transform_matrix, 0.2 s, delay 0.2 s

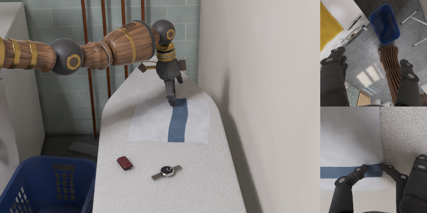R 748 -356 897, 6 -12 -99, 79 61 -3, 24, tips 0 -22 145, 23 99 132, 0 20 146, -23 99 132. L 435 370 1168, 0 0 -100, 0 -100 0, 126, tips 0 76 145, 23 -74 147, 0 -74 147, -23 -74 147. Camera -300 -1264 1755, 62 57 -54, 67 -74 -1
right matrix: -0.605 0.794 0.059 0.748 0.785 0.607 -0.122 -0.356 -0.133 -0.027 -0.991 0.897; gripper: 0.024; thumb: 0.000 -0.022 0.145; index: 0.023 0.099 0.132; middle: 0.000 0.020 0.146; ring: -0.023 0.099 0.132
left matrix: 1.000 -0.001 0.000 0.435 -0.001 -1.000 0.000 0.370 0.000 0.000 -1.000 1.168; gripper: 0.126; thumb: 0.000 0.076 0.145; index: 0.023 -0.074 0.147; middle: 0.000 -0.074 0.147; ring: -0.023 -0.074 0.147

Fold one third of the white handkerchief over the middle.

right matrix: -0.605 0.794 0.053 0.745 0.785 0.607 -0.125 -0.359 -0.132 -0.034 -0.991 0.891; gripper: 0.016; thumb: 0.000 -0.017 0.145; index: 0.023 0.103 0.129; middle: 0.000 0.016 0.147; ring: -0.023 0.103 0.129
left matrix: 1.000 0.000 -0.001 0.435 0.000 -1.000 0.000 0.370 -0.001 0.000 -1.000 1.169
